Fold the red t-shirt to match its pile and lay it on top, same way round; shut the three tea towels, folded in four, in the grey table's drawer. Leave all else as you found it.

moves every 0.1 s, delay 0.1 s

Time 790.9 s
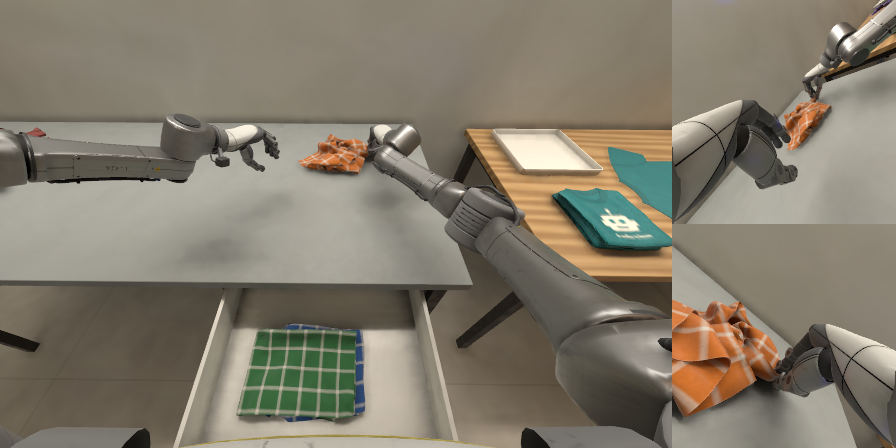C549 R531626454491591540480459589000t517541636i526555636m506554637r489551631e568583327 L447604406524593529441537428037t514476634i525423635m506423635r489422631e369538308 E500549

R512485488499498500500t503523492
R513486487499497501500t503523492
R514487486500497501500t503523492
R515489484500498500500t503523491
R513492486500498500500t503523491
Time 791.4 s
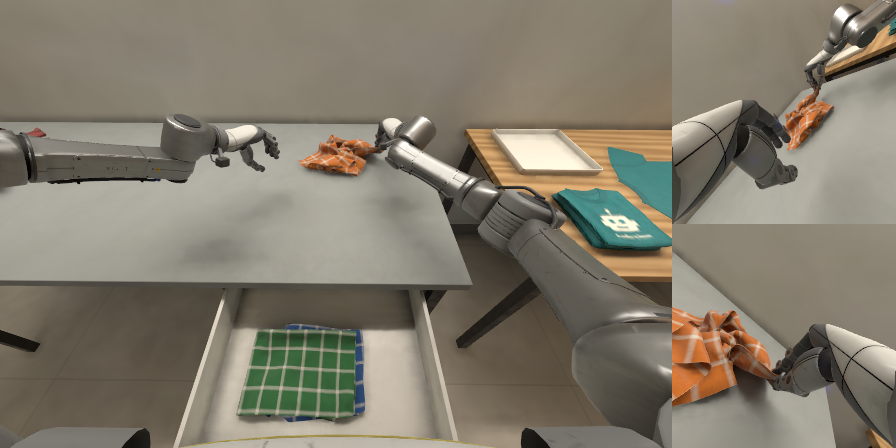C549 R537619448490591540477459588000t517541636i526555636m506554637r489551631e583583323 L447605406524593529441537428037t514476634i525423635m506423635r489422631e369538308 E500549

R509495489t503523492
R505497494t503523492
Rt503523492
Rt503523491
Rt503523491
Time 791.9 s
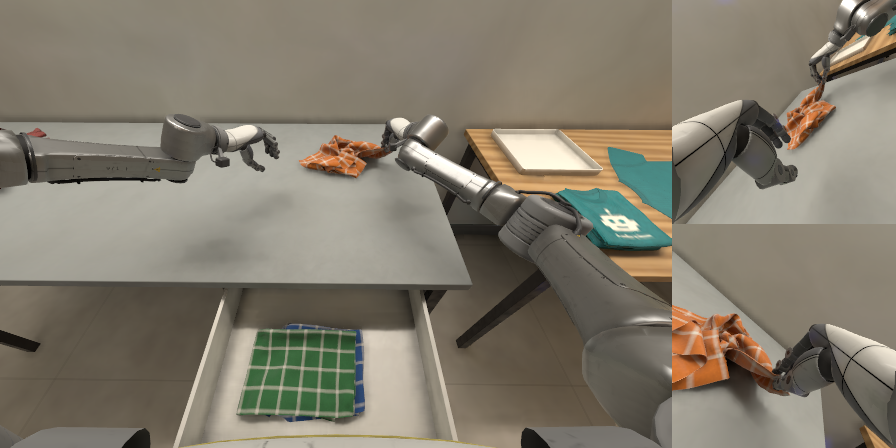C549 R541617445489591540476459588000t517541636i526555636m506554637r489551631e588583321 L446605406523593529441537428037t514476634i525423635m506423635r489422631e369538309 E500549

Rt503523492
Rt503523492
R501499499t503523492
R501499501t503523492
Rt503523491
Rt503523491
Rt503523491
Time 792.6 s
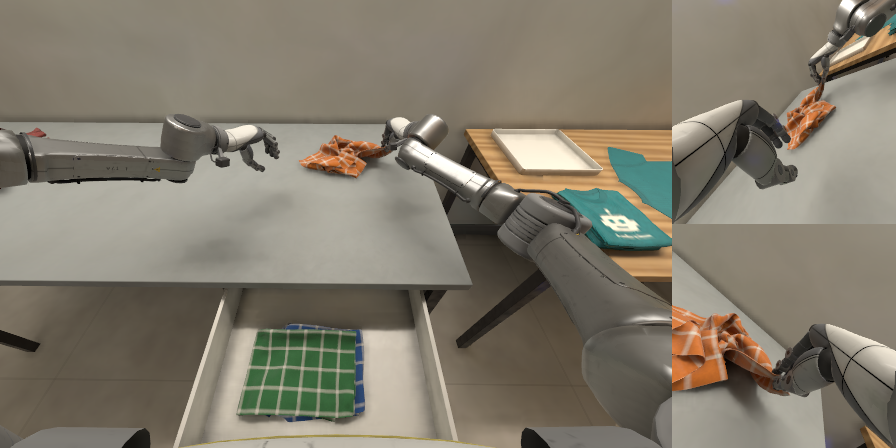C549 R541617446489591540476459588000t517541636i526555636m506554637r489551631e587583322 L447605406523593529441537428037t514476634i525423635m506423635r489422631e369538308 E500549

Rt503523492
R501498498t503523492
R505492498500499500500t503523492
R509485497501498500500t503523492
R514476494502497501500t503523492
R517471491502497501500t503523491
R518469490502497501500t503523491
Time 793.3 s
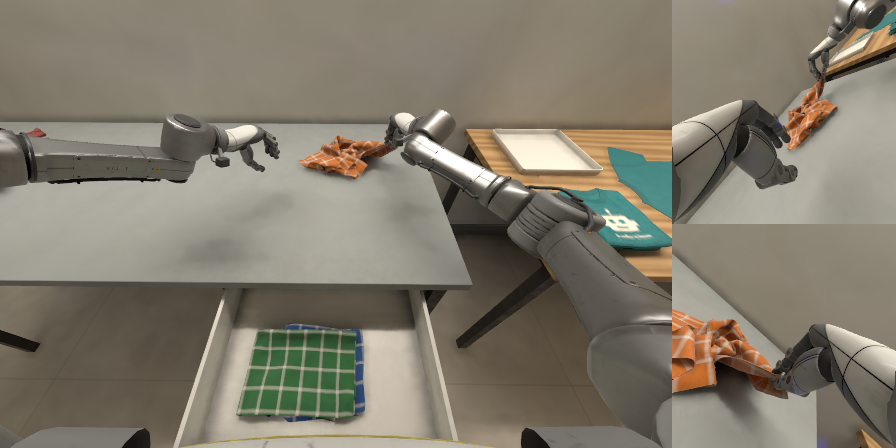C549 R545610444488590541474457586000t517541636i526555636m506554637r489551631e595578320 L447605406524593529441537428037t514476634i525423635m506423635r489422631e369538308 E500549

R516470489502496501500t503523491
R514472487502496501500t503523492
R513473486502497502500t503523492
R511474485502497501500t503523492
R509475484502496501500t503523492e519485492
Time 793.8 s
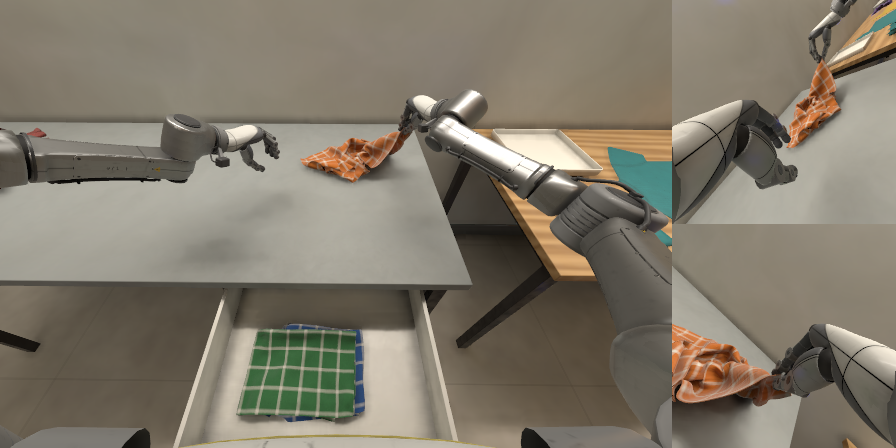C549 R553595438484588544470453583000t517541636i526555636m506554637r489551631e607572315 L446605406524593529441537428037t514476634i525423635m506423635r489422631e369538309 E500549

R507475482502496501500t503523492e519485491
R507476480502496502500t503523492e519487489
R507477478502496502500t503523491e519488488
R507478476502496501500t503523491
R506479474502497501500t503523492
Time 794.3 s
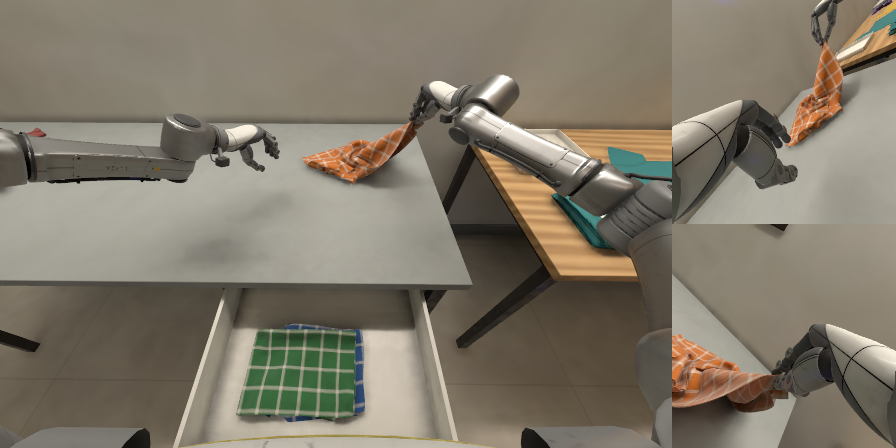C549 R556582429479586547465449578000t517541636i526555636m506554637r489551631e619565308 L446604406523593529441537428037t514476634i525423635m506423635r489422631e369538309 E500549

R505479472501497501500t503523492
R505480470501496501500t503523492
R504481469502496502500t503523492
R504483467502496502500t503523491
R503483467501496501500t503523491
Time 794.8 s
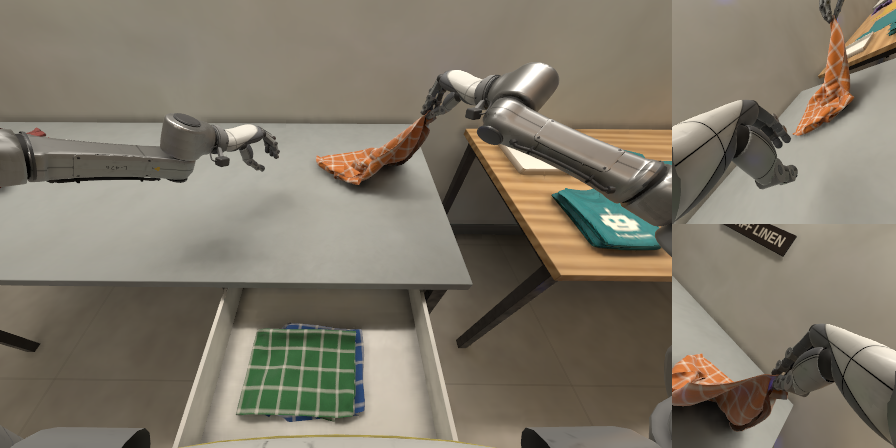C549 R558572414475584549462445574000t517541636i526555636m506554637r489551631e630561297 L446604406524593529441537428037t514476634i525423635m506423635r489422631e369538309 E500549

R502487472501497501500t503523492
R500491479501498501500t503523492
R500496489t503523492
Rt503523492
Rt503523492
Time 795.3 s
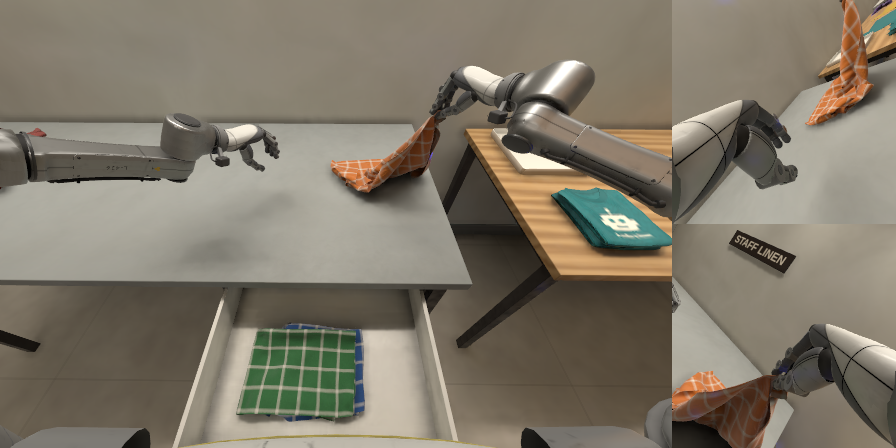C549 R559567404472582550460443572000t517541636i526555636m506554637r489551631e634558291 L446604406523593529441537428037t514476634i525423635m506423635r489422631e369538309 E500549

Rt503523491
Rt503523491
Rt503523492
Rt503523492
R499499499t503523492
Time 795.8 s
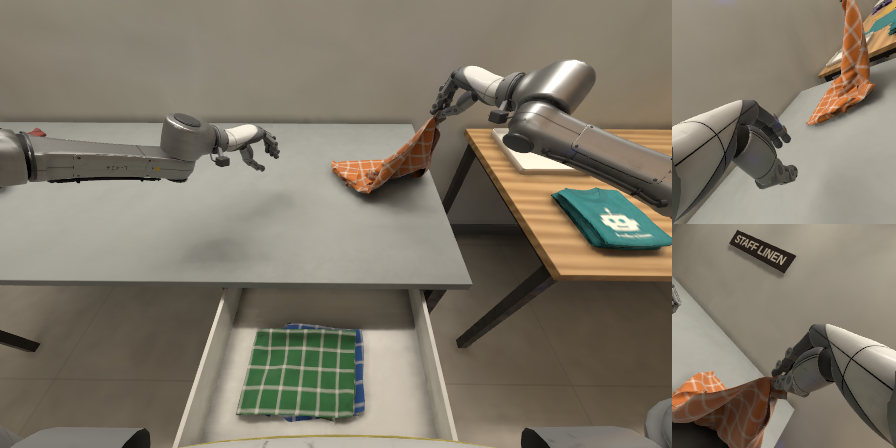C549 R559567404472582549459443572000t517541636i526555636m506554637r489551631e635558291 L446604406523593529441537428037t514476634i525423635m506423635r489422631e369538309 E500549

Rt503523492
Rt503523492
Rt503523491
Rt503523491
Rt503523492
Rt503523492
Rt503523492
Rt503523492
Rt503523492
Rt503523491
Rt503523491
Rt503522492
Rt503523492
Rt503523492
Rt503523492
R497494498t503523492 L498499497
R494488498501499500500t503523492 L496498495
R490480498502499501500t503523491 L494498493501501499500
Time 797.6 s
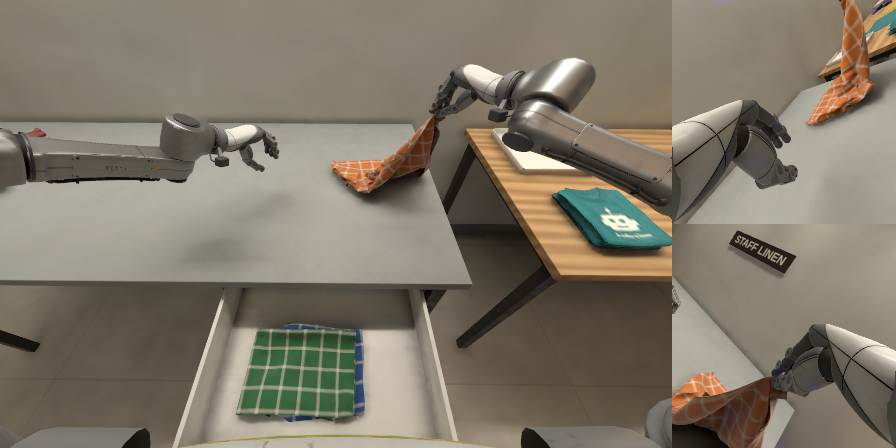C549 R558565403472582549459443571000t517541636i526555636m506554637r489551631e634557291 L446604406523593529441537428037t514476634i525423635m506423635r489422631e368538308 E500549

R487474497502499501500t503523491 L493498491
R485471497503499502500t503523492 L492498490501502499500
R486469497503499502500t503523492 L492497490
R486470497503500502500t503523492 L493498489
R486470497503499501500t503523492e493489511 L493498489501502499500
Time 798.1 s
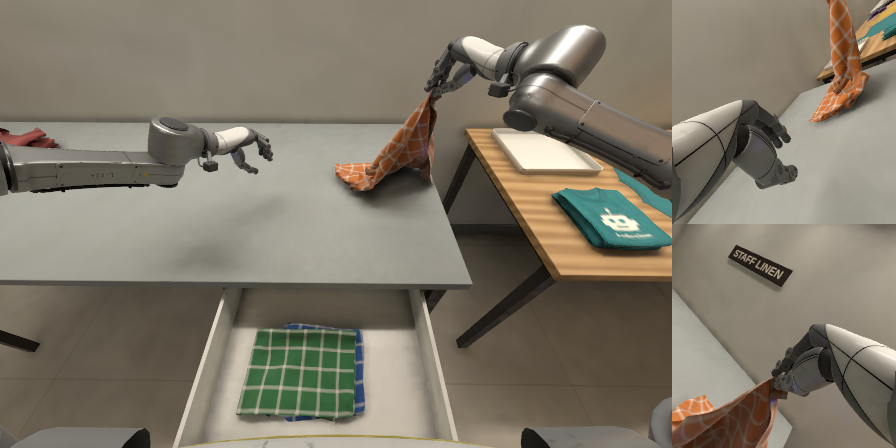C549 R551550403469579553460438568000t517541636i526555636m506554637r489551631e632554295 L442603401525592530440539430037t514476634i525423635m506423635r489422631e364539303 E500549

R486472497503499501500t503523492e492489512 L493498488
R486471497503499502500t503523492e492492511 L493498488501502499500
R486471497503499502500t503522491e491493512 L493498488
R486472497503499502500t503522491e491492512 L494498488501502499500
R486473496t503522492 L494498488
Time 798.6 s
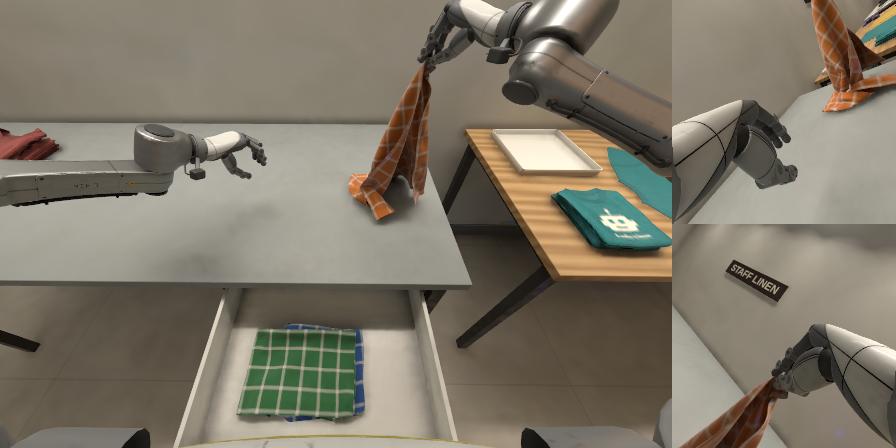C549 R543535402466575556461434564000t517541636i526555636m506554637r489551631e628549300 L438603395528591531439541433037t514476634i525423635m506423635r489422631e359542297 E500549

R486472496503500502500t503523492 L494498488500502499500
R486472496503499502500t503523492 L495498488
R486473496503499502500t503523492 L495498487501502499500
R486472496503499502500t503523492 L495498487
R486473496503499502500t503523492 L494498487501501500500
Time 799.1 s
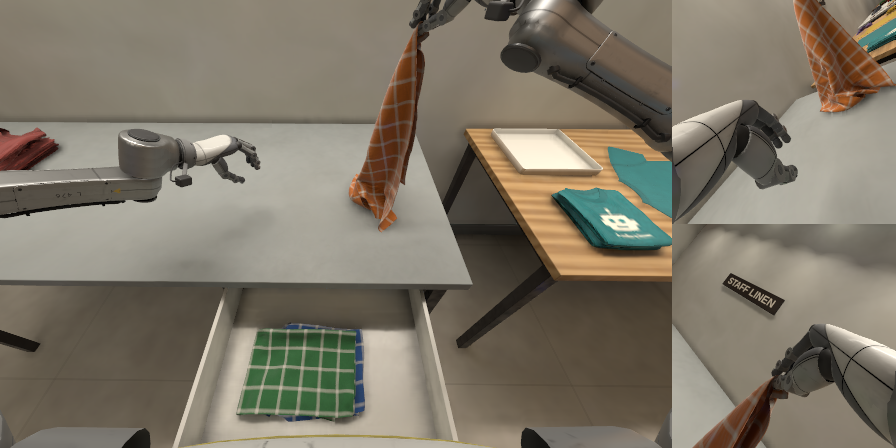C549 R535521401463572559462430561000t517541636i526555636m506554637r489551631e624544306 L435602389530590531437543435037t514476634i525423635m506423635r489422631e355543291 E500549

R486473495503499501500t503523492 L496498486501502499500
R487474494503500501500t503523492 L496498486
R486474492502499502500t503522492 L496498485501501499500
R485474490502499502500t503522492 L496498484501501499500
R485475488502499502500t503522492 L496499483
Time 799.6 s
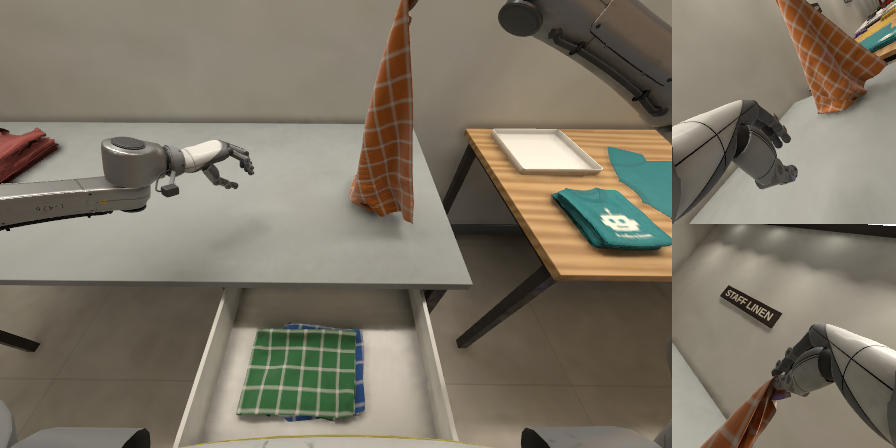C549 R527507398460568561463427557000t517541636i527555636m506554637r489551631e619539311 L433601382531589532436545437037t514476634i525423635m506423635r489422631e351545284 E500549

R485475486503499501500t503522492 L497499483500501499500
R485475485503499501500t503522492 L498498483500502499500
R485476484502499502500t503522492 L497498483501502499500
R486476483502499502500t503522492 L497498483
R486475482502499502500t503522492 L497499483501501499500
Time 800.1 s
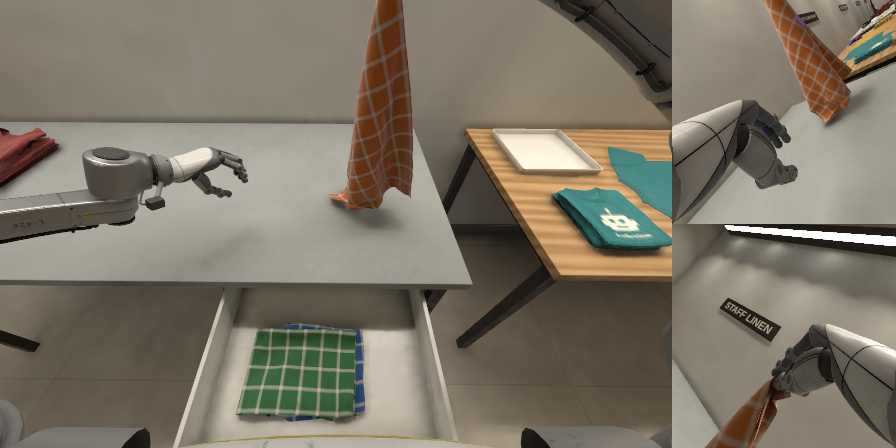C549 R520496392457565563464424554000t517541636i527555636m506554637r489551631e615535314 L431601374533589532436546439037t514476634i525423635m506423635r489422631e348546277 E500549

R487475482502499501500t503522492e492485504 L498498484
R488475482503499501500t503522492 L498499485
R491474483503499501500t503522492 L498498487501501500500
R492474484502499502500t503522492 L499499488501502499500
R493473484502499502500t503522492 L499499490
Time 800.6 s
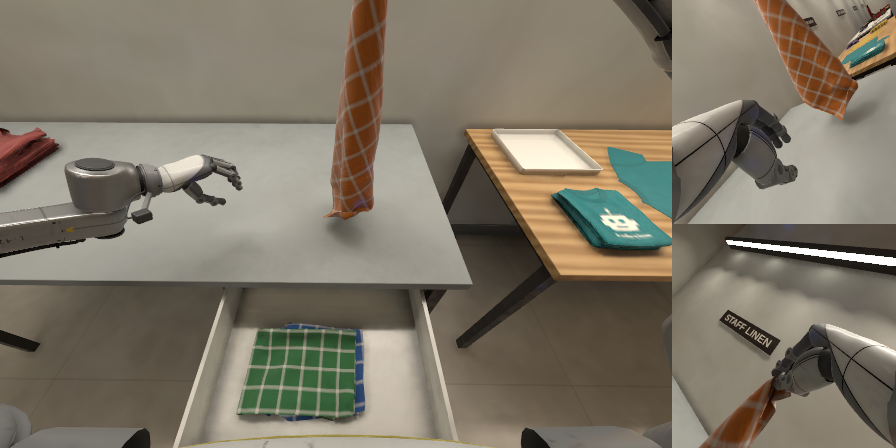C549 R512481383454561565465421549000t517541636i527555636m506554637r489551631e610526316 L430600366535588533435548441037t514476634i525423635m506423635r489422631e345548269 E500549

R494473485502499502500t503522492 L499499491
R496476487t503522492 L500498493
R498482490501500501500t503522492 L500498495
R500490493t503522492
Rt503522492
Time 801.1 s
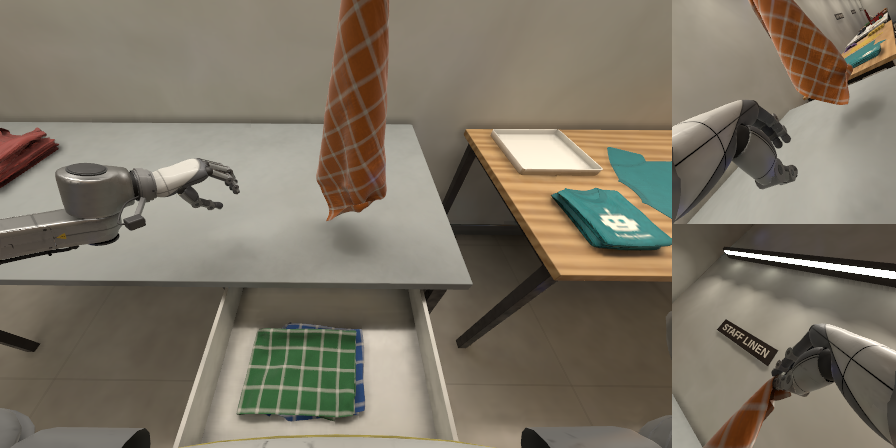C549 R509471378453558566466419548000t517541636i527555636m506554637r489551631e608520316 L429600364536588532435548441037t514476634i525423635m506423635r489422631e344547267 E500549

Rt503522492
R502499499t503522492
Rt503522492
Rt503522492
Rt503522492
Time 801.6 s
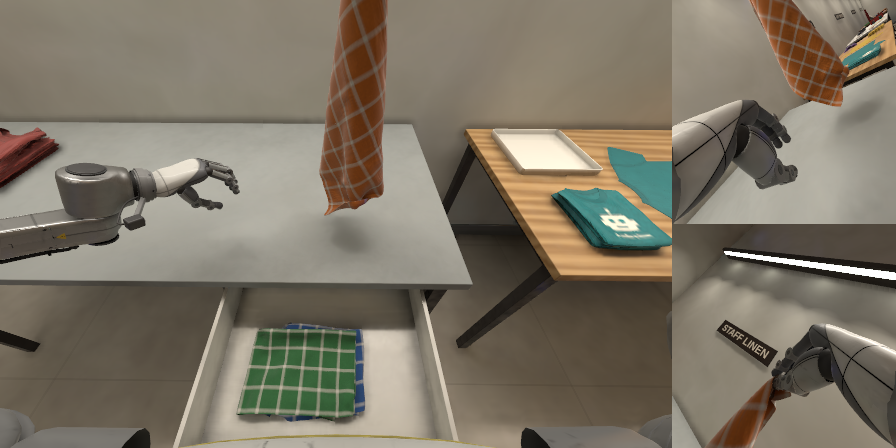C549 R510471378453558566466419548000t517541636i527555636m506554637r489551631e608520316 L429600364536588532435548441037t514476634i525423635m506423635r489422631e344547267 E500549

Rt503522492
Rt503522492
Rt503522492
Rt503522492
Rt503522492
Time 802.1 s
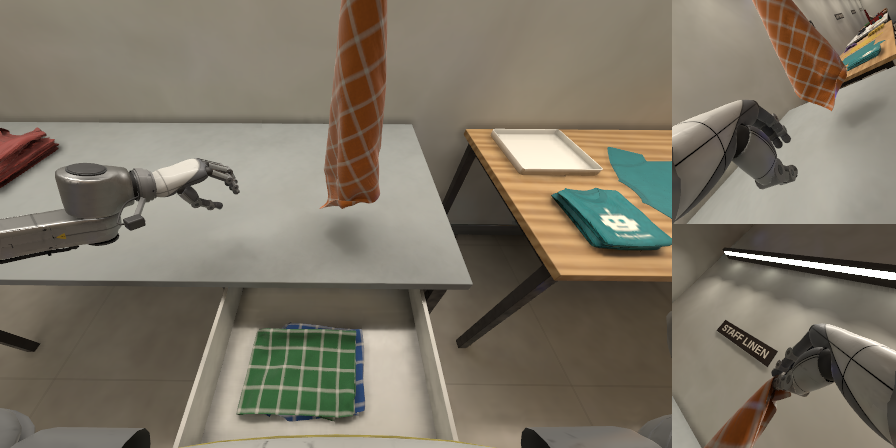C549 R510471378453558566466419548000t517541636i527555636m506554637r489551631e608520316 L429600364536588532435548441037t514476634i525423635m506423635r489422631e344547267 E500549

Rt503522492
Rt503522492
Rt503522492
Rt503522492
Rt503522492
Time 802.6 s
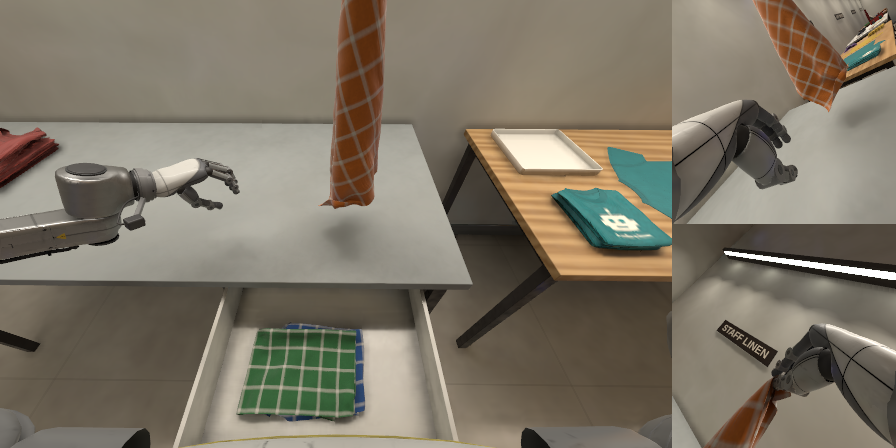C549 R510471378453558566466419548000t517541636i527555636m506554637r489551631e608520316 L429600364536588532435548441037t514476634i525423635m506423635r489422631e344547267 E500549

Rt503522492
Rt503522492
Rt503522492
Rt503522492
Rt503522492
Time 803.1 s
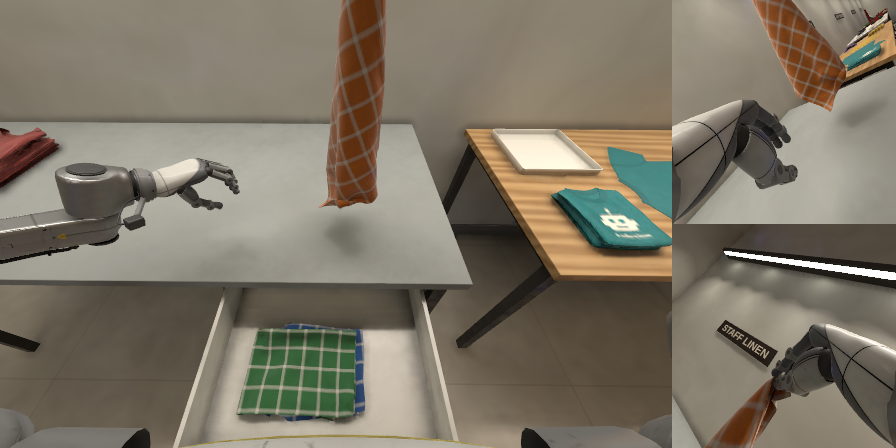C549 R510471378453558566466419548000t517541636i527555636m506554637r489551631e608520316 L429600364536588532435548441037t514476634i525423635m506423635r489422631e344547267 E500549

Rt503522492
Rt503522492
Rt503522492
Rt503522492
Rt503522492
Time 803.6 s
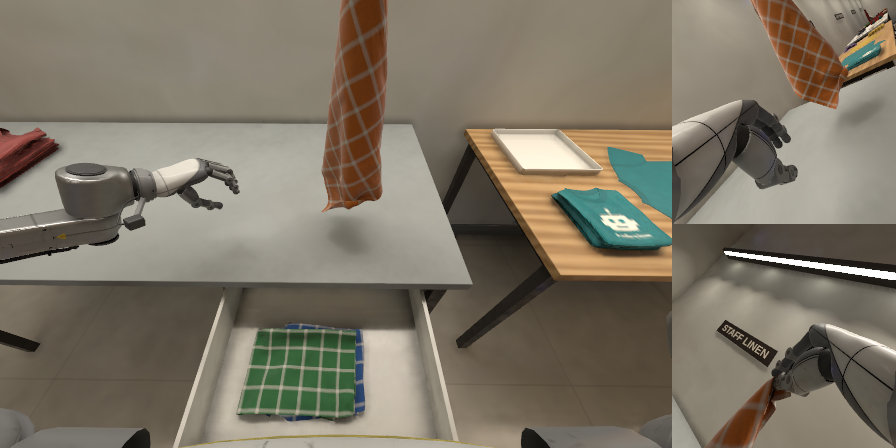C549 R510471378453558566466419548000t517541636i527555636m506554637r489551631e608520316 L429600364536588532435548441037t514476634i525423635m506423635r489422631e344547267 E500549

Rt503522492
Rt503522492
Rt503522492
Rt503522492
Rt503522492
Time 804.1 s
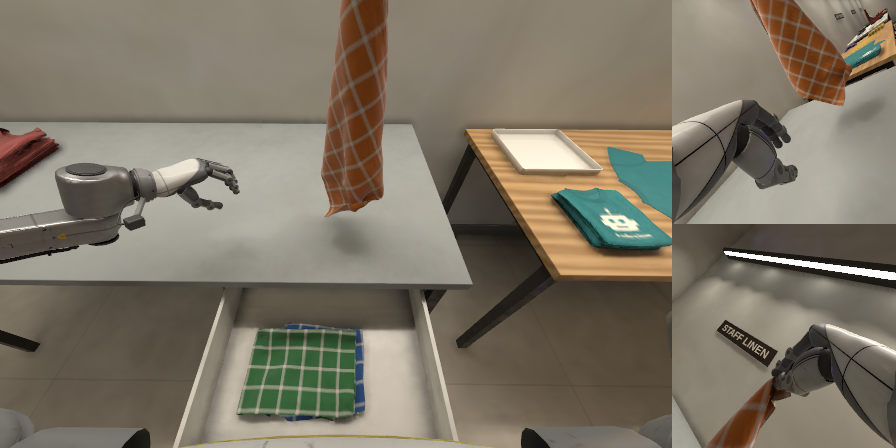C549 R510471378453558566466419548000t517541636i527555636m506554637r489551631e608520316 L429600364536588532435548441037t514476634i525423635m506423635r489422631e344547267 E500549

Rt503522492
Rt503522492
Rt503522492
Rt503522492
Rt503522492
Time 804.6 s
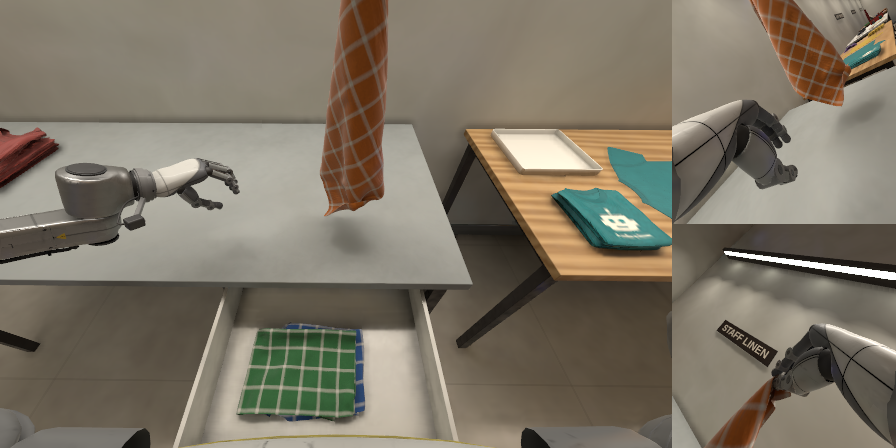C549 R510471378453558566466419548000t517541636i527555636m506554637r489551631e608520316 L429600364536588532435548441037t514476634i525423635m506423635r489422631e344547267 E500549

R501500499t503522492
R501502499t503522492
R501505498t503522492
R501509498t503522492
R501511498t503522492
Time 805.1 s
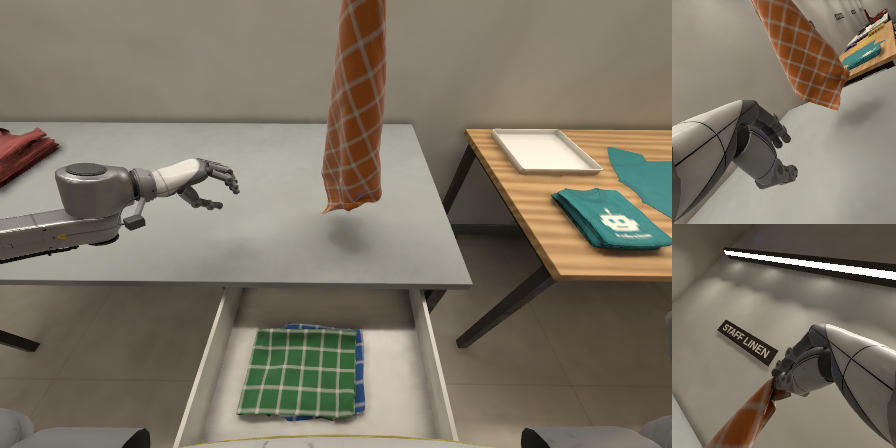C549 R509473378453558566466419548000t517541636i527555636m506554637r489551631e608521316 L429600364536588532435548441037t514476634i525423635m506423635r489422631e344547267 E500549

R500512498t503522492
R500512499499500499500t503522492
R501512499t503522492
R501513498t503522492
R501513498t503522492
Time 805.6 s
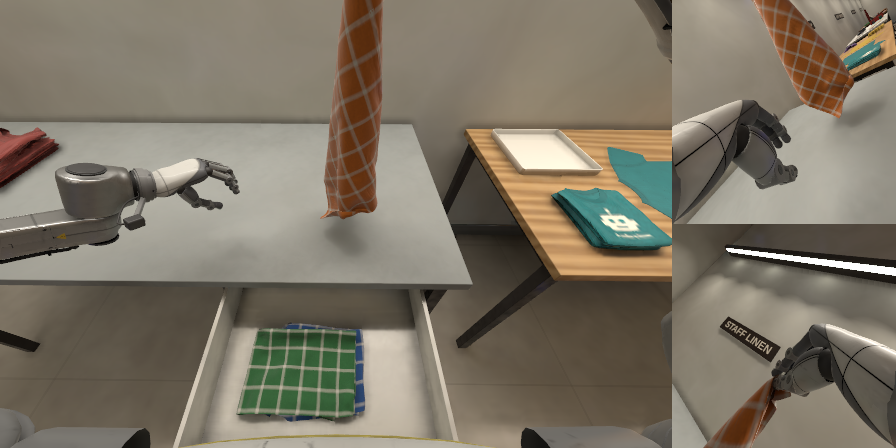C549 R509480378453559566466420548000t517541636i527555636m506554637r489551631e610526317 L429600364536588532435548441037t514476634i525423635m506423635r489422631e344547267 E500549

R501511499t503522492e503506499
R500509499t503522492
R501507498t503522492
Rt503522492
R501500499499500500500t503522492
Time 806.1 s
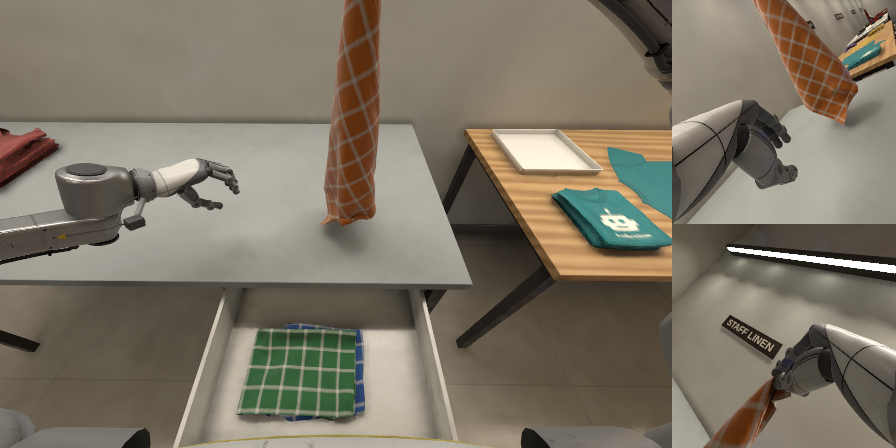C549 R509485378453559566466419548000t517541636i527555636m506554637r489551631e611529316 L429600364536588532435548441037t514476634i525423635m506423635r489422631e344547267 E500549

Rt503522492
Rt503522492
Rt503522492
Rt503522492
Rt503522492
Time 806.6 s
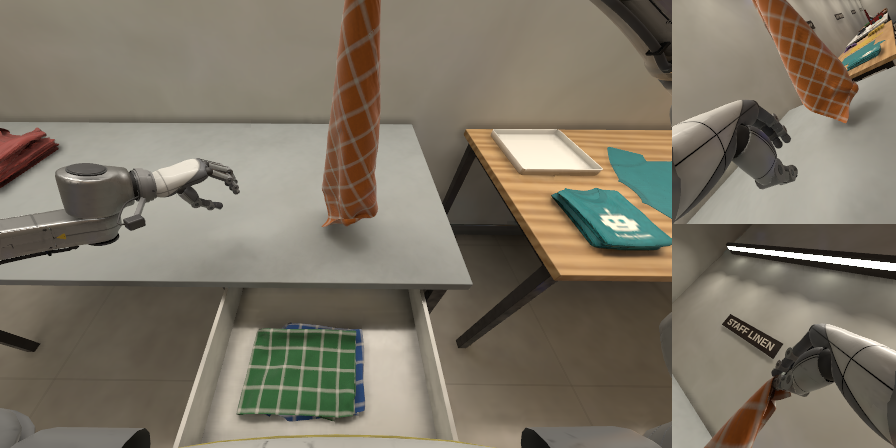C549 R509485378453560565465420549000t517541636i527555636m506554637r489551631e611529316 L429600364536588532435548441037t514476634i525423635m506423635r489422631e344547267 E500549

Rt503522492
Rt503522492
Rt503522492
R502499498t503522492
R503499498t503522492
Rt503522492
